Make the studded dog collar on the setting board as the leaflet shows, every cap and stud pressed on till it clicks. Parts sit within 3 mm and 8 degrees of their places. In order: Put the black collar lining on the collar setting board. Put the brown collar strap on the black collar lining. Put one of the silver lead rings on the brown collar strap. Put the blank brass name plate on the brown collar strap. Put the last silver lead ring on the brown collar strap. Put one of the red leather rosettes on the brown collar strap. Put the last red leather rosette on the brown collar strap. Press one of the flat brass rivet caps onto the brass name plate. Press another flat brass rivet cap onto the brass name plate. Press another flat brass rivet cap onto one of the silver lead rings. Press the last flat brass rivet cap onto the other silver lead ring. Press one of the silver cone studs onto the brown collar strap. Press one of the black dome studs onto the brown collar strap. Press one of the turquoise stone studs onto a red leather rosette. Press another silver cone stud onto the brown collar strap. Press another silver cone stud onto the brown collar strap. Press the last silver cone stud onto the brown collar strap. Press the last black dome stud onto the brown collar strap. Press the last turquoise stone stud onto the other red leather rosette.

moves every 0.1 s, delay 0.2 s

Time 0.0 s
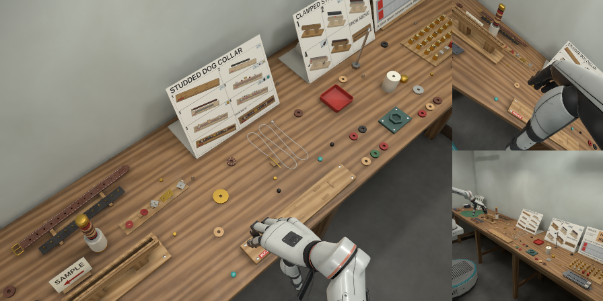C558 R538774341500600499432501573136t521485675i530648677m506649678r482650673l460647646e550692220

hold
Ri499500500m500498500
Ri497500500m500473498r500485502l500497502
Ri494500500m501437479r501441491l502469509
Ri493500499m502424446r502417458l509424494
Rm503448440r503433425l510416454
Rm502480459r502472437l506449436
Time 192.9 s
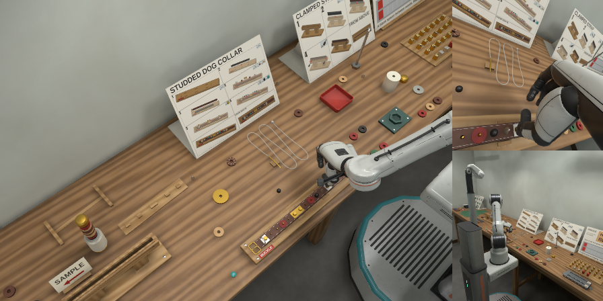C558 R592823439499600506492494599009t524545655i525589657m509562605r486557591l469556582e683702419

R509503529500528500500
R508506525500527500500r500500501
R507508520500525499500
R505513517500518499500
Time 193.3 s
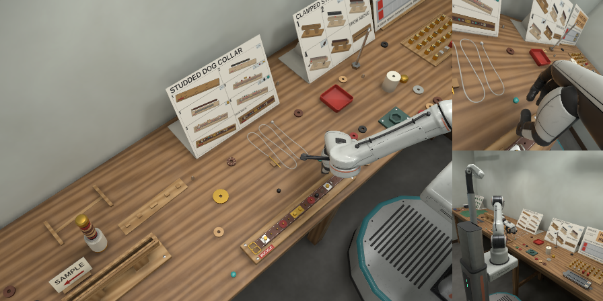C558 R595825451501600506532494594009t524545655i525589657m509562605r486557594l470556584e675707423

R505517514500509500500
R504520509501503500500
R503519504
R501511501500500500500
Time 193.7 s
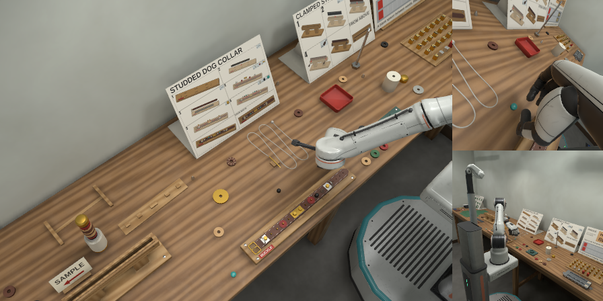C558 R597832457503600505549494587009t524545655i525589657m509562605r486557594l470556584e669712426

R501503500
hold
hold
hold
R499504504
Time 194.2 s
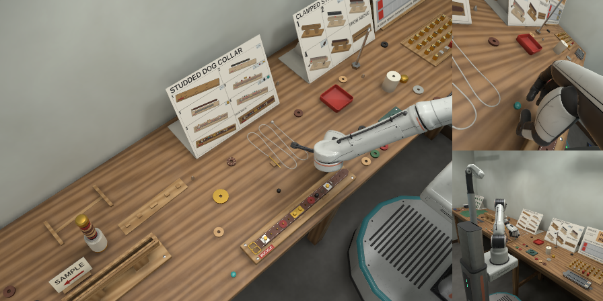C558 R597835457503600505549494587009t524545655i525589657m509562605r486557594l470556584e667713426

R497508507501500500500
R498512507
R499512505
R500511503
R501509501
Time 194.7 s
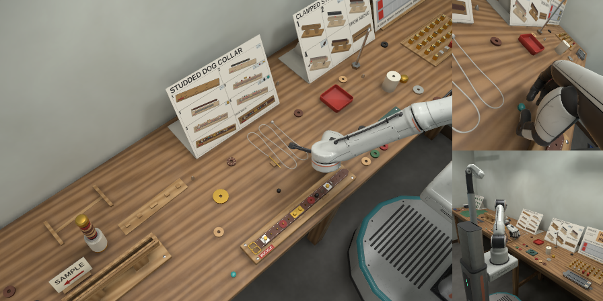C558 R595839460504600506549493587009t524545655i525589657m509562605r486557594l470556584e664716427

hold
R502501500
hold
hold
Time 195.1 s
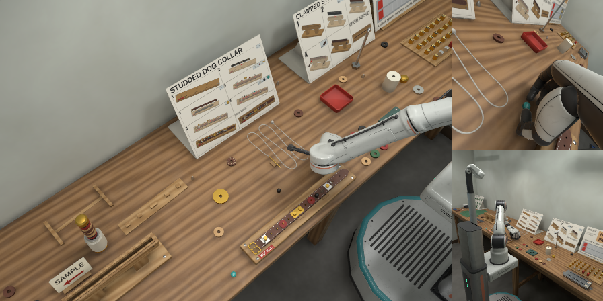C558 R595842460503600506549493587009t524545654i525589657m509562605r486557594l470556584e663717427

R501499501t500504501i500495500
R501497501
Rt500504500i500495500
R501498500t500503500i501495500
Rt500499500i500498500
Rt500500499i500498499r500500499
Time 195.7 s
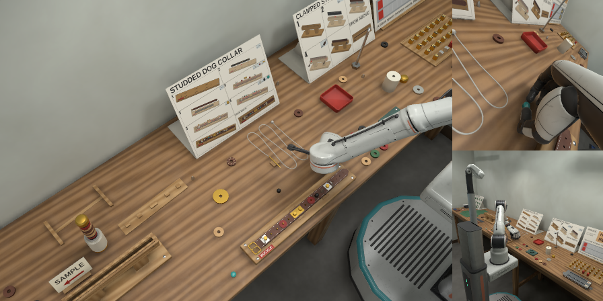C558 R595842460503600506549493587003t524549655i525584657m509562605r486557594l470556584e664717427

Rt501502498i501497498m500500497r500500496l500500497
Rm500499495l500500496
Rt501504498i501496498m500500495r500500496
Rt500504499m500500495r500500496l501501497
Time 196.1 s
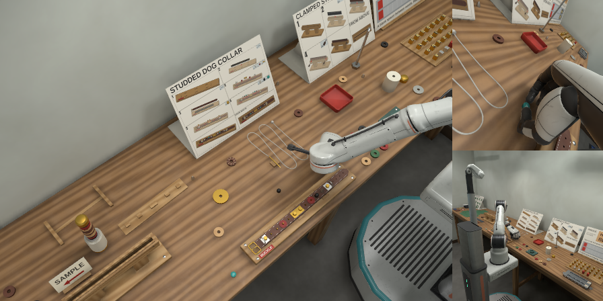C558 R595842460503600506549493587001t525549654i526582656m509562602r486557591l470556582e664717427

Ri500497499m500500496r500501496l501501497
Rm500500497l500501497
R501498500t500505498i500495498m500501497r500501497l500501497
R501490500m500501496r499501497l500501497
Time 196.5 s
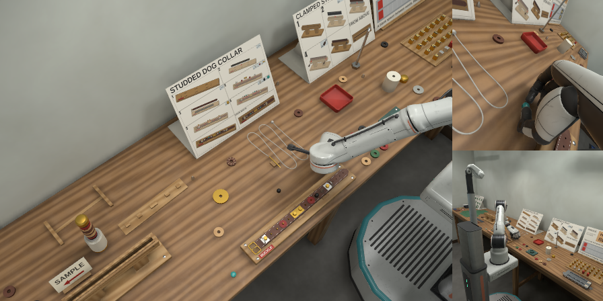C558 R595842460503600506549493587001t525550654i526582657m509562596r486558586l470557578e664717427

R501481500t500506498i501494498m500500496r499501497l500501497
R501475499i501494497m500501496r500501497l500501497
R501474498
R499474494500499500500m500501498r500502498
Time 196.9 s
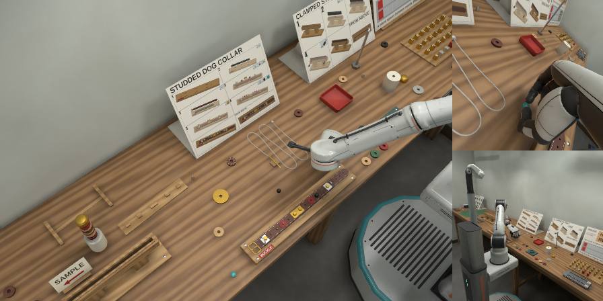C558 R595835460503600506549493587001t524550655i526582657m509563591r486559582l469559574e666714427

R498478489500496499500
R497483484500488499500
R496488480500480500500r499501498
R494491475501475501500
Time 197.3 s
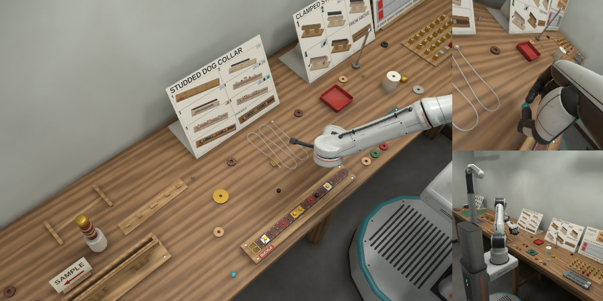C558 R593826456503600506541493591002t524550655i526582657m509564590r486560581l469559573e671710425

R492494469501473500500
R492496467500473500500
R492497467499473501500
R492499467499473501500
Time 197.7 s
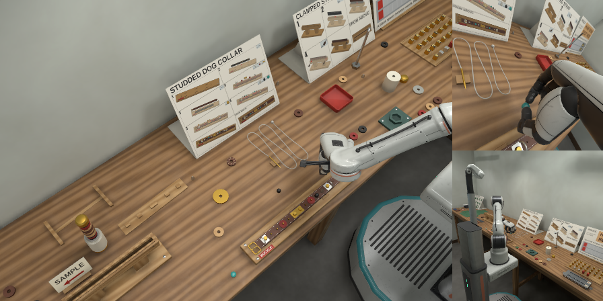C558 R590823443501600508502492600002t524550655i526581657m509564590r485561580l469559573e679704420

R491500466500472501500
R492501467500473501500
R492502468499473500500
R493503472499475501500
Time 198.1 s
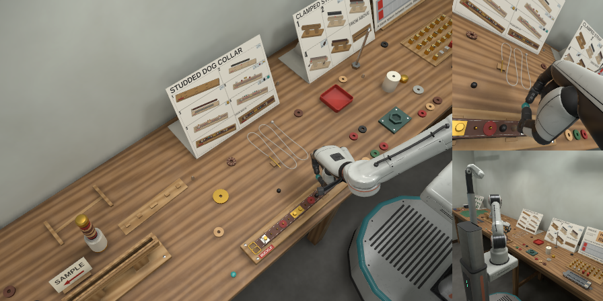C558 R585824429498600508462492592002t524550655i526581657m509564590r485561580l469559573e685701417

R494505478499477501500
R497510485499486501500
R498513492
R499510496
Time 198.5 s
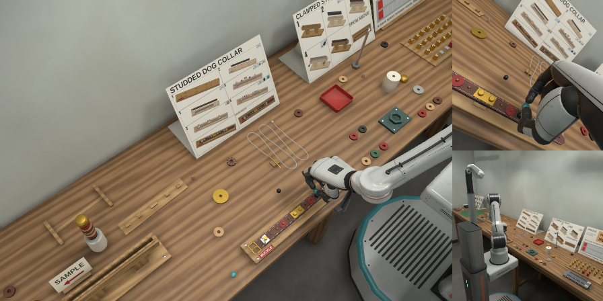C558 R583826418496600507435492575002t524550655i526581657m509564589r485561580l469559573e687700416

hold
hold
hold
R499503498
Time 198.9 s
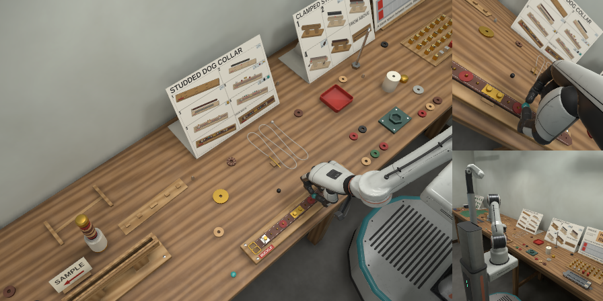C558 R582829417495600506435492575002t524550655i526581657m509564589r485561580l469559573e686700415

R496507496
R496508497
R498506500
R500506502
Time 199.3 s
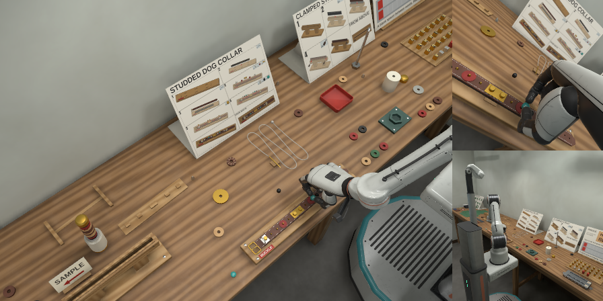C558 R581832416496600506435493575002t524550655i526581657m509564589r485561580l469559573e684702414

R501504502
R501502501
R501501501
hold
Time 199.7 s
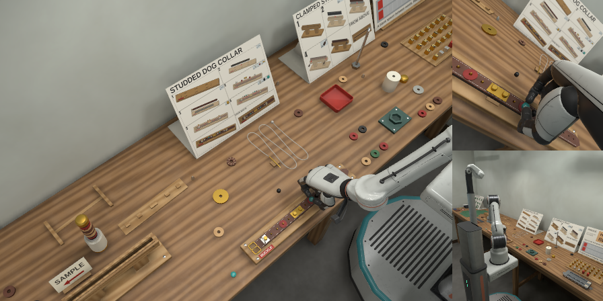C558 R580834416495600506435492575002t524550655i526581657m509564589r485561580l469559573e682703414

hold
R501504501t502510496i502491496r500501500
R501507501t502512495i502489495
R501510501i502488494
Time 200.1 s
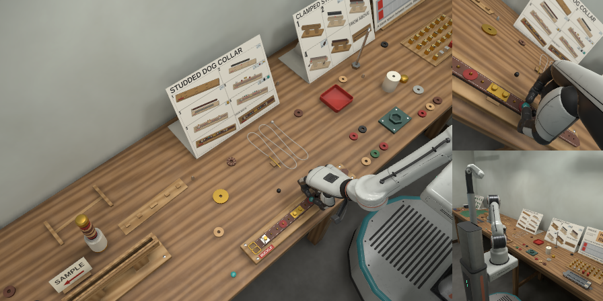C558 R580834416495600506435492575002t524550654i526581657m509564589r485561580l469559573e682703414

R501513501
Rt501513495
Rr500500499
hold
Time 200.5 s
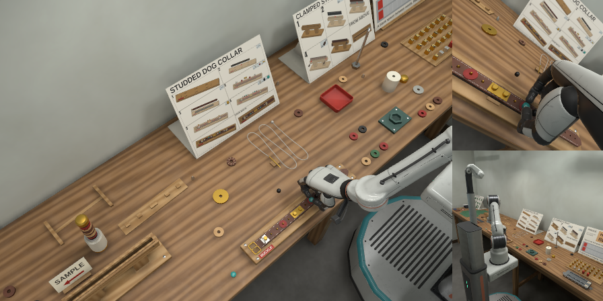C558 R580834416494600506435492576002t524549653i526581656m509564589r486561580l469559573e682703414

hold
R501507502t501507498i501494497
R501503502t500500501i500499500r500500501
R501503502500500499500t500499500i500501500r500500501
Rt500498500i500502500r500501500
R502502501t500497500i500503500r500500499
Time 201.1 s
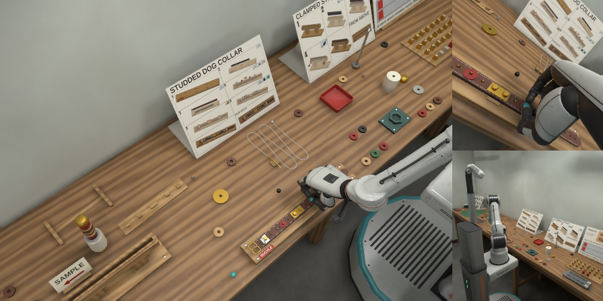C558 R580834416495600505435493576003t524548653i526581656m509564589r486561580l469559573e682703414

Rt500497500i499503500
Rt500497500i499503500
hold
R501498500t500499500
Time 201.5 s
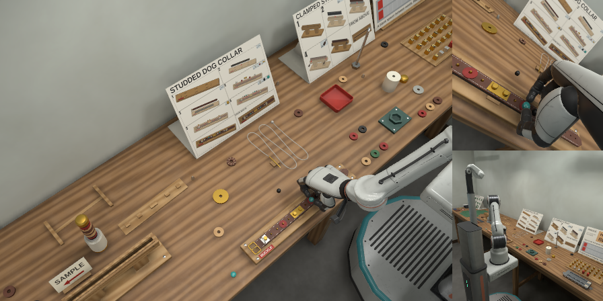C558 R580835416495600505435493576008t524545653i525585656m509564589r486561580l469559573e682703414

R501490501t500501501i500502501m500499505r500499502l500499502
R501481502m500499508r500495505l501496504
R503477506m500500508r500497508l501498507
R507478511t500500501m499500508r500499505l501499505
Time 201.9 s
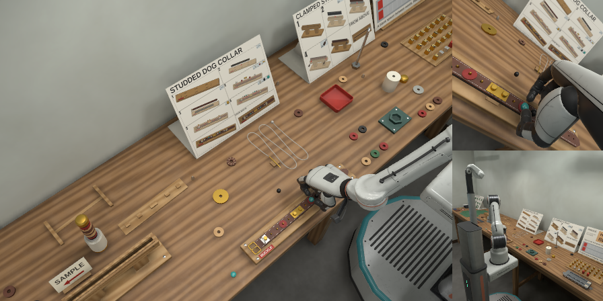C558 R580831417495600505435493576009t524545654i525587657m509563594r486559582l469557575e684702415

R512482522500504500500m499499507r500500503l501500503
R517488532500508500500r500500503l500500502
R521492542500510500500m500500503l500500502
R524493547500510500500r500500503l500500502
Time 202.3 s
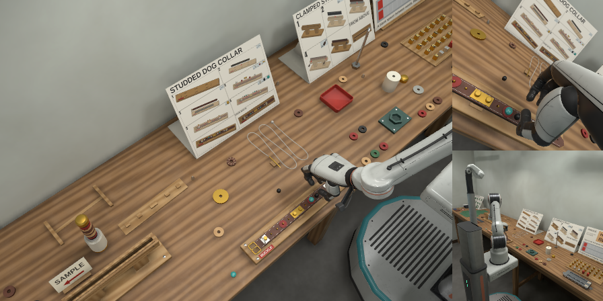C558 R585824426495600506439493579009t524545655i525588657m508562603r486557589l470556580e691697419

R526493550500511499500r500500503l501500503
R526493550500511499500m500500501r500500503
R526493550501511500500l501500502
R526493550501511500500l500500501
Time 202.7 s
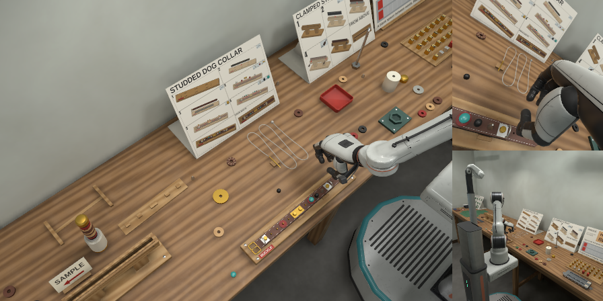C558 R596821446497600505452494588009t524545655i525588657m509562605r486557593l470556584e698694425

R526493550501511499500
R526493550501510499500
R526495550501510499500
R526496551501511500500
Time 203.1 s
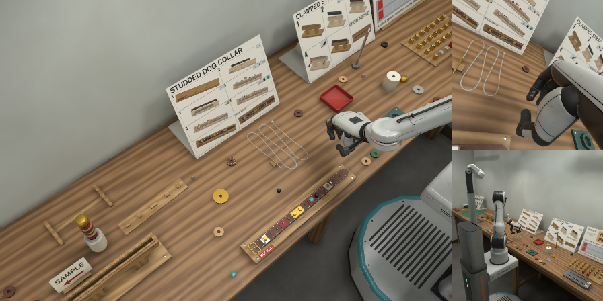C558 R607818468498600505466494594009t524545655i525588657m509562605r486557594l470556585e705691430

R526498551502511500500
R526498550502511499500
R527500550501511499500
R527502551501511500500
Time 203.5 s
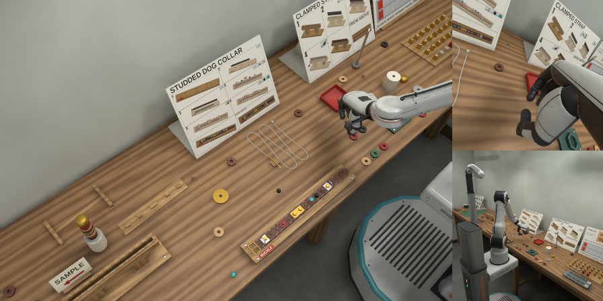C558 R618817490499600505482494598009t524545655i525588657m509562605r486557594l470556585e708691434

R526503550502511500500
R525503550502511500500
R526505551502511500500
R526506550502510499500
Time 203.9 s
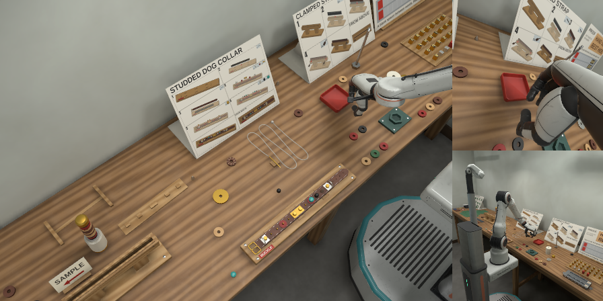C558 R629819512499600505498495600009t524545655i525588657m509562605r486557594l470556585e707691440

R525506549502510499500
R526506549501511500500
R527506551501511500500
R526506551502511500500
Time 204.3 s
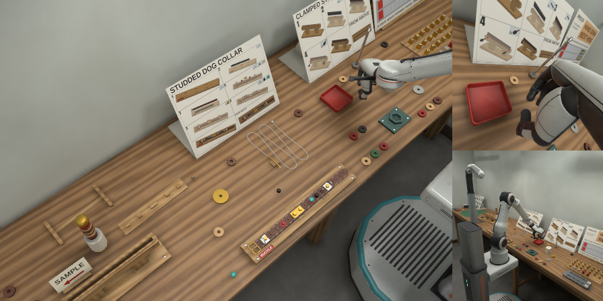C558 R640822533501600505513495599009t524545655i525588657m509562605r486557594l470556585e704694448

R525507549502512499500
R524509545502512499500
R518514535502508500500
R512520524502504500500
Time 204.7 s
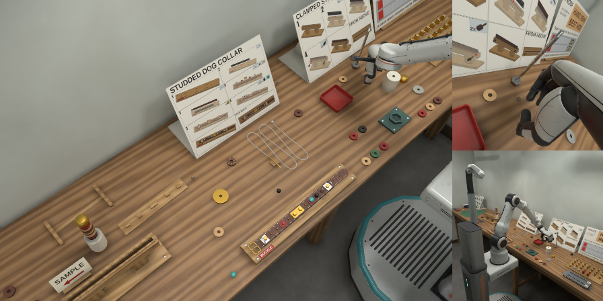C558 R652826556502600505531495595009t524545655i525588657m509562605r486557594l470556585e700699459

R507522513
R503521505
R500512501
hold
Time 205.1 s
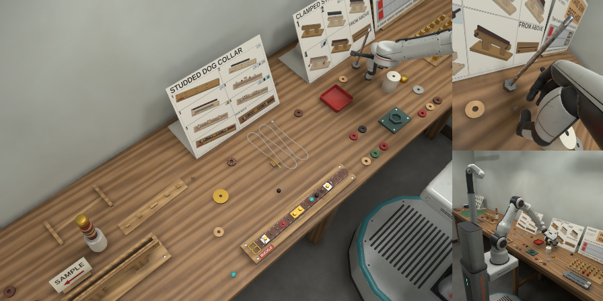C558 R654834561502600505533494594009t524545655i525588657m509562605r486557594l470556585e697703466

hold
hold
hold
R497507501
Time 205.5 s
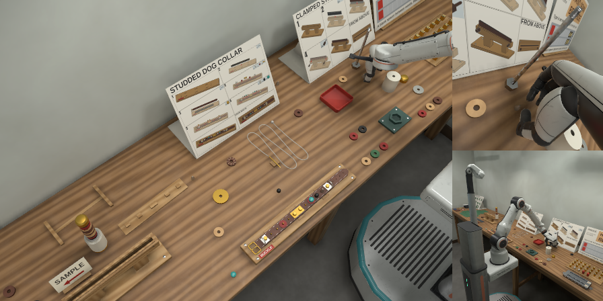C558 R654835561502600506533493594009t524545655i525588657m509562605r486557594l470556585e697704467

R493515503
R494518503
R499514501
R501508499
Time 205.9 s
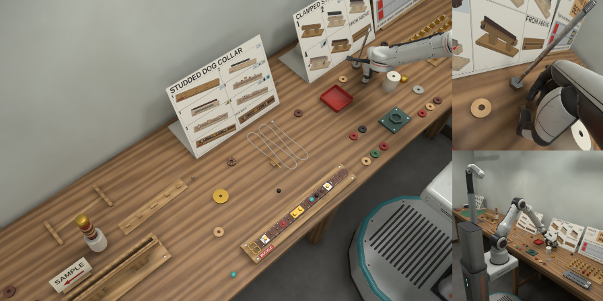C558 R652841562503600506533494594009t524545655i525588657m509562605r486557594l470556585e693707470

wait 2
Rt500499501
Rt500502501i500497500
R501499500t500504501i500495500
Ri500495500
